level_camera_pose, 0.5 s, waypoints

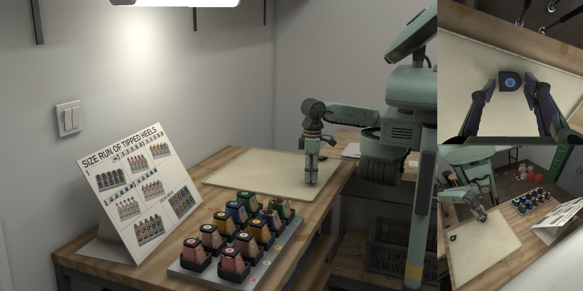R 323 567 1501, 0 100 0, -16 0 -99, 55. Base. Camera 1451, -1 29 96, 100 2 0
R581642625500600500484500401055 B500500500

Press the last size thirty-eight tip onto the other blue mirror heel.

R581643625500600500485500401033
